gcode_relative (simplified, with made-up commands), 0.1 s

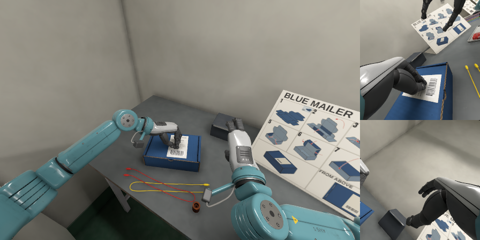R 487 -149 994, 81 -11 -57, 57 -8 82, 72, tips 15 3 124, 21 90 125, 4 90 125. L 560 15 879, -7 -34 -94, -51 82 -26, 0, tips 12 -42 123, 20 -47 124, 5 -49 124. Base. Head 0 38. Camera 178 0 1313, 78 0 -62, 0 -100 0

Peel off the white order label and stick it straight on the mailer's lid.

T1 G91 G1 X0.0 Y0.0 Z0.0 A0.0 B0.0 C0.0 S71.9
T2 G91 G1 X-0.2 Y0.0 Z3.9
